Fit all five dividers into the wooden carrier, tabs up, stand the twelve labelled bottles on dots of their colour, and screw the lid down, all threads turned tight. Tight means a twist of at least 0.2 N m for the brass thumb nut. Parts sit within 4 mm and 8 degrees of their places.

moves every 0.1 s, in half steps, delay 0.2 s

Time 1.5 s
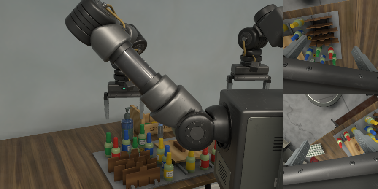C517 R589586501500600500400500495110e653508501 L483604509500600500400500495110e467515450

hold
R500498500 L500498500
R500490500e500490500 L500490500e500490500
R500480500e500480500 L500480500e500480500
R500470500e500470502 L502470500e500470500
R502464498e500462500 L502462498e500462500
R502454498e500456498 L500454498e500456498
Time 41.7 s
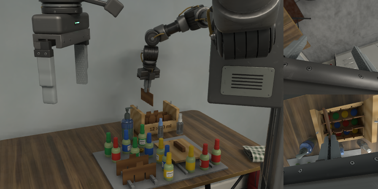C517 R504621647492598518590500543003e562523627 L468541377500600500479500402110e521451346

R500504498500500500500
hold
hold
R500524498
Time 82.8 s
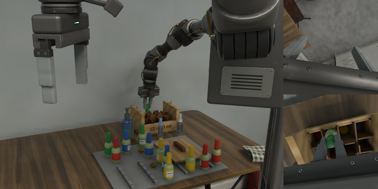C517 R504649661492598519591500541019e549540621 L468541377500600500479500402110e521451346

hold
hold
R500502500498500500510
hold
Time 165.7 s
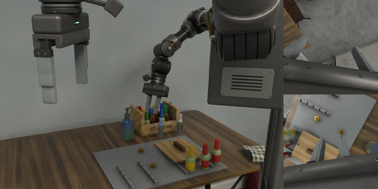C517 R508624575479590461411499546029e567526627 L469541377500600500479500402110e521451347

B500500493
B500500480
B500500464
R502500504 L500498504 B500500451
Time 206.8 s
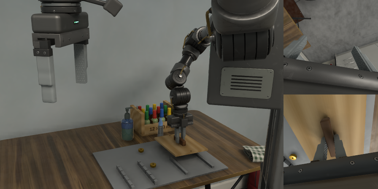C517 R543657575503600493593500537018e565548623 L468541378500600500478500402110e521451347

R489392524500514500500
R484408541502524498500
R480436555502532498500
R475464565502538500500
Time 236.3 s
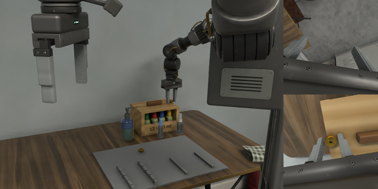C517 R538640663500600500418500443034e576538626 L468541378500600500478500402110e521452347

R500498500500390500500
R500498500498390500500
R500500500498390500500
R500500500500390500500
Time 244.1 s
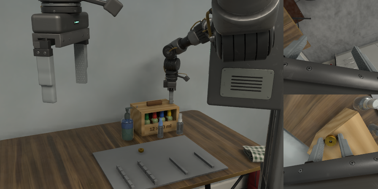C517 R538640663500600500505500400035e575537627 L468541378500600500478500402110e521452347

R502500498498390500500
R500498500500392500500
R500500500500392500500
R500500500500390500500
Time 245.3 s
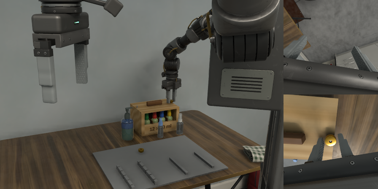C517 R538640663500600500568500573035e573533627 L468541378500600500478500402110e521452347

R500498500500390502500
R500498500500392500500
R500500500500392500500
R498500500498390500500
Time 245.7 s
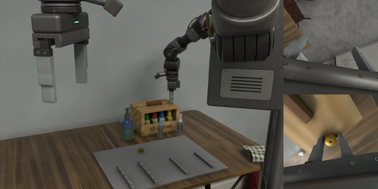C517 R539640663500600500496500600035e573531627 L468541378500600500478500402110e522452347

R500500498500390500500
R500500498500398500500e490488500
R502500500500434500500
hold
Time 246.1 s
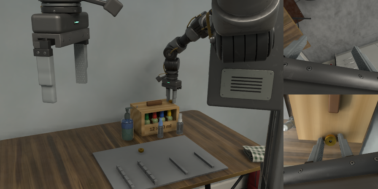C517 R538640663500600500427500569035e572530628 L468541378500600500478500402110e522452347

R500500500500496500500
hold
hold
R500500500500512500486
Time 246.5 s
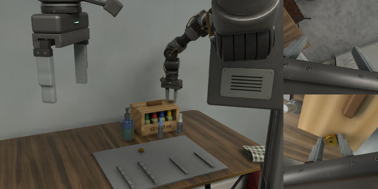C517 R538640663500600500410500544035e571529628 L468541378500600500478500402110e521452347

R500500500500530500500
R500500500500564500500
R502498500500596500500
R502500500500614500500
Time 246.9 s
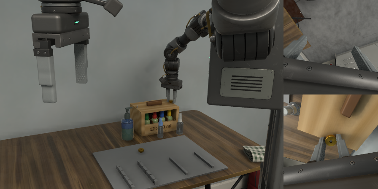C517 R538640663500600500415500552025e571529627 L468541378500600500478500402110e521452347

R502500500500616498495
R502500500500616498500
R500500500500616500500
R500500500500616500500
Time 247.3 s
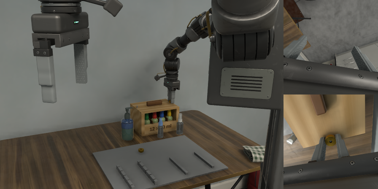C517 R538640663500600500473500596025e572531627 L468541378500600500478500402110e521452347

R500500500500616500500
R502500500500616500500
R502500500500616500500
R502500500500616500500
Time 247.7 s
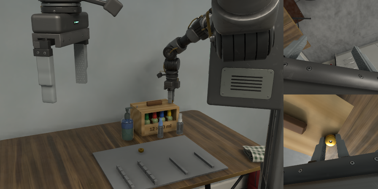C517 R538640663500600500553500585025e573533627 L468541378500600500478500402110e521452347

R502500500500618498500
R502500500500616498500e496500500
R500500500500618498500
R500500500500616498500
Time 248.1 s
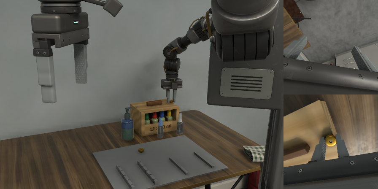C517 R538640663500600500598500518025e574535627 L468541378500600500478500402110e521452347

R500500500500616498500
R502500500500618500500
R502500500500616500500
R502500500500618498500
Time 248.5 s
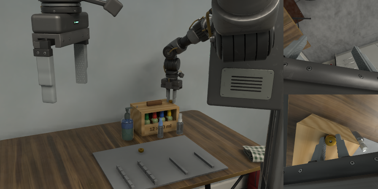C517 R538640663500600500579500439025e575535627 L468541378500600500478500402110e521452347

R500500500500616498500
R500500500500618498500
R500500500500616500500
R500500500500618500500
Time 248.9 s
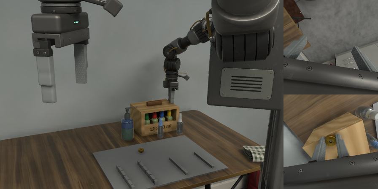C517 R538640663500600500519500402025e575537627 L468541378500600500478500402110e521452347

R500500500500616500500e500500500
R500500500500616500500
R500500500500616500500
R500500500500618500500
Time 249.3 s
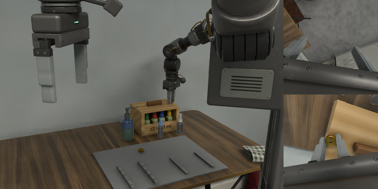C517 R538640663500600500432500427025e576538626 L468541378500600500478500402110e521452347

R500500500500610498500
R500500500500570498500
R500500500500528500500
hold
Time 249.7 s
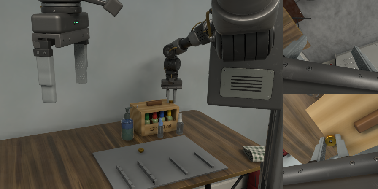C517 R538640663500600500400500499025e576540626 L468541378500600500478500402110e521452347

hold
R502500500500488500510
R500500500500472500500
R500500500500440500500
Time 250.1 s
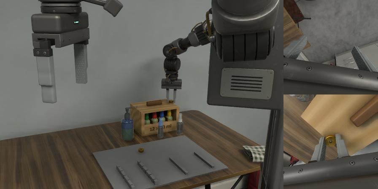C517 R538640663500600499401500512025e576540626 L468541378500600500478500402110e521452347

R500500500500410500500
R500498500500394500500
R500498500500390500500
R500500500500392500500
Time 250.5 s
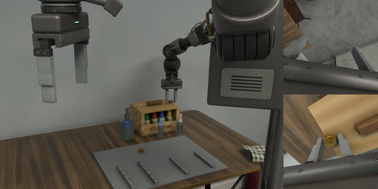C517 R538640663500600500404500473035e576539626 L468541378500600500478500402110e521452347

R500500498500392500500
R500500498500390502500
R500498500500390500500
R502498502500392500500e496490502
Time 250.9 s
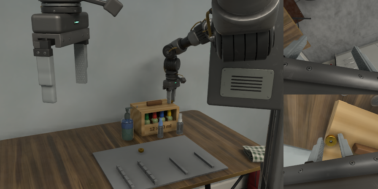C517 R538640663500600500450500413035e576538626 L468541378500600500478500402110e521452347

R500500500500392500500
R500500500500390500500
R500500500500392500500
R500498500500392500500
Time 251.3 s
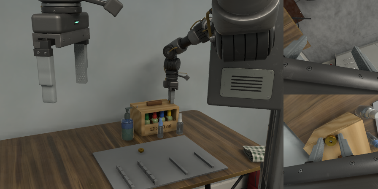C517 R539640663500600500526500403035e575537627 L468541378500600500478500402110e521452347

R500498500500392500500
R500500500500392500500
R500500500500392500500e496488500
R500500500500392500500
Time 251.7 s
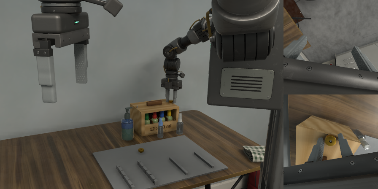C517 R538640663500600500586500450035e575536627 L468541378500600500478500402110e521452347

R500498500500392500500
R500500500500392500500
R502500500500392500500
R500500500498392500500
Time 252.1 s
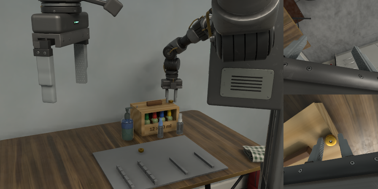C517 R538640663500600500597500525035e574534627 L468541378500600500478500402110e521452347

R500500498498392500500
R498498498500392500500
R500498500500392500500
R500498500500392500500e492490502
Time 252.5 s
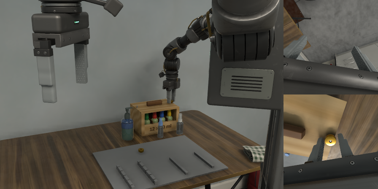C517 R538640663500600499552500585035e573533627 L468541378500600500478500402110e521452347

R502500500500400500500
R500500500500436502500
R500500500500474500500
hold
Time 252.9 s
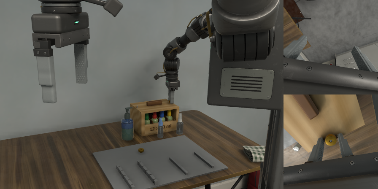C517 R538640663500600500479500598035e572531627 L468541378500600500478500402110e521452347

hold
hold
R500500500500512500465
R500500500500530500500
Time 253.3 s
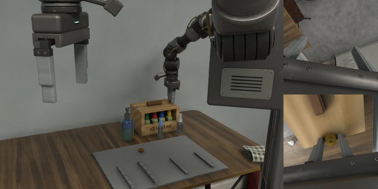C517 R538640663500600500468500595035e572531627 L468541378500600500478500402110e521452347

R500500500500564500500
R500500500500594500500
R500500500500612500500
R500500500500616500500
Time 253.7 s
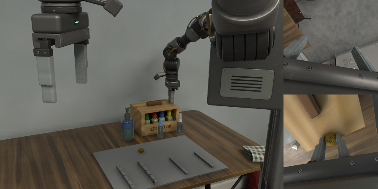C517 R538640663500600500490500599026e572532627 L468541378500600500478500402110e521452347

R500500500500614500500
R500500500500610500500
R500500500500584500500
R500500500500558500500
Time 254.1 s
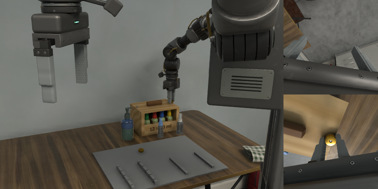C517 R538640663500600500565500576025e573533627 L468541378500600500478500402110e521452347

R500500500500542500500
R500500500500538500500
R500500500502538500500e502494500
R500500500502542500500
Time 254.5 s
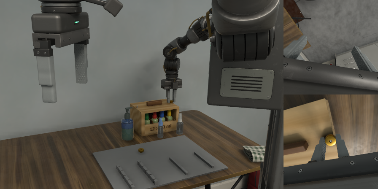C517 R538640663500600499593500537025e574534627 L468541378500600500478500402110e521452347

R500500500500568500500
R500500500500596500500
R500500500500612500500
R502500500500610500500
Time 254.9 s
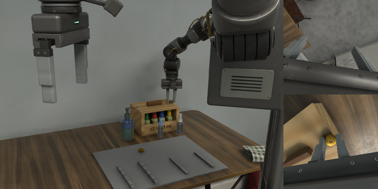C517 R538640663500600500600500503025e574534627 L468541378500600500478500402110e521452347

R502500500500588500500
R502500500500566500500
R500500500500554500500
R500500500500550500500
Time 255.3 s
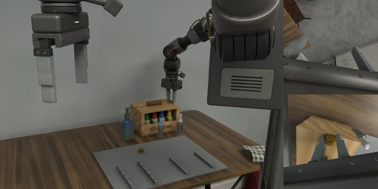C517 R538640663500600500576500435025e575535627 L468541378500600500478500402110e521452347

R500500500500550500500
R500500500500550500500
R500500500500550500500
R502500500500550500500
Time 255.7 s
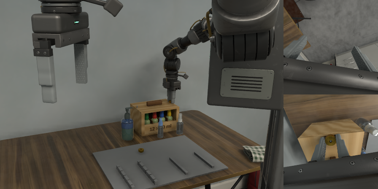C517 R538640663500600500547500412025e575536627 L468541378500600500478500402110e521452347

R502500500500550500500
R502500500500550500500
R502500500500550500500
R502500500500548498500
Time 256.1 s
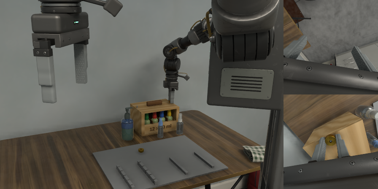C517 R538640663500600500513500401025e576537627 L468541378500600500478500402110e521452347

R500500500500482500500
hold
hold
hold
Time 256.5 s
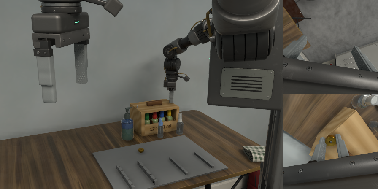C517 R539640663500600500494500400025e576538627 L468541378500600500478500402110e521452347

hold
R498500500500510500500
R498500500500520500500
R498500500500524500500
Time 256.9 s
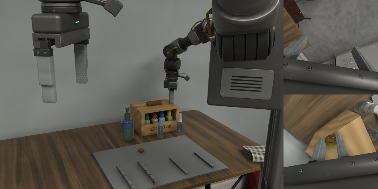C517 R539640663500600500503500400025e576537627 L468541378500600500478500402110e521452347

R498500500500522502500
R500500500500516502500
hold
hold
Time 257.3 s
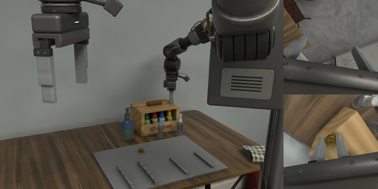C517 R539640663499600500487500401025e576538627 L468541378500600500478500402110e521452347

R500500500500512500500
R498500500500524500500
R500500500500532500500
R500500500500530500500
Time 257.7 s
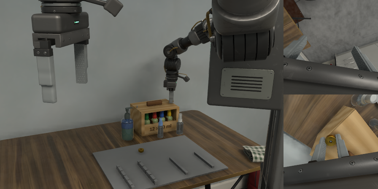C517 R538640663499600500481500402025e576538627 L468541378500600500478500402110e521452347

R500500500500520500500
hold
hold
R500500500500502500514
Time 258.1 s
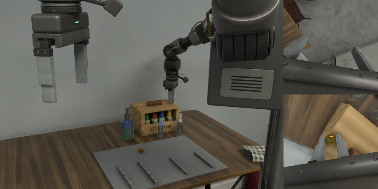C517 R538640663499600500465500406025e577538627 L468541378500600500478500402110e521452347

hold
hold
hold
R500496500
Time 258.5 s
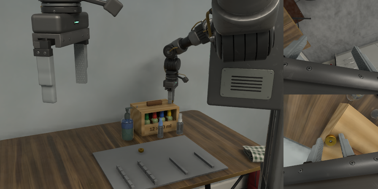C517 R538640663499600500465500406039e577538627 L468541378500600500478500402110e521452347

R500478498
R498460494500498500500
R487454472500492500500
R474462445500486500500
R461482419500480500500
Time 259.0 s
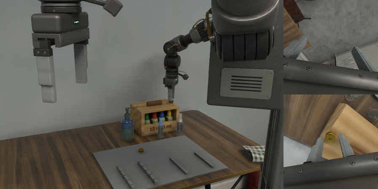C517 R538635662499600500466500406039e578536627 L468541378500600500478500402110e521452347

R454502406500476500500
R450518398498472500500
R450524396498472500500
R450526398500474500500e462524495
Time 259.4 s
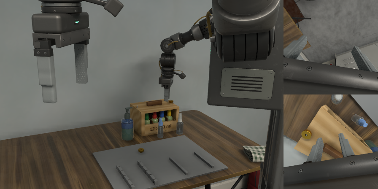C517 R530632645499600501480500402039e581533627 L468541378500600500478500402110e521452347

R450528398500474500500e456526494
R450526398500474500500
R452526398500474500500
R450524400500474500500
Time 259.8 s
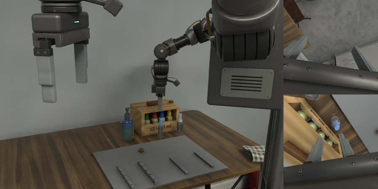C517 R520638624499600501499501400039e574537627 L468541378500600500478500402110e521452347

R452526398498472500500
R452526400498474500500
R452528400500474500500
R450534402500474500500e423542463
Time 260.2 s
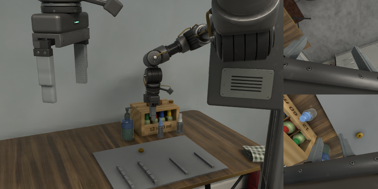C517 R510643603499600500518500402039e563546623 L468541378500600500478500402110e521452347

R454544406500476500500
R461560419500478500500
R469572435500482500500
R480568461500490500500
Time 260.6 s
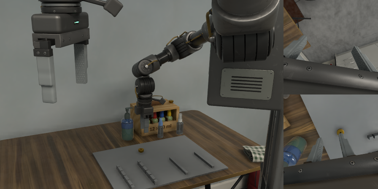C517 R500651583499600500536500407039e547555616 L468541378500600500478500402110e521452347

R491554482500496500500
R500530496
hold
R500500500
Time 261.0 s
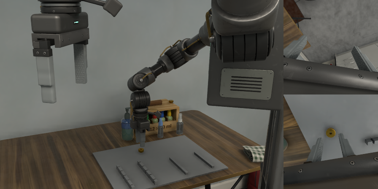C517 R496664575500600500542500409039e540565607 L468541378500600500478500402110e521452347

hold
hold
R502518502
R506534502
R506538502
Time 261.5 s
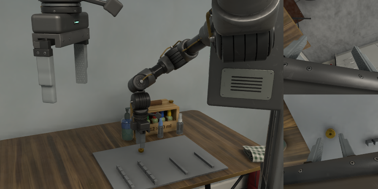C517 R496665575500600500542500409039e540565607 L468541378500600500478500402110e521452347

R502530500
R500518500
hold
hold
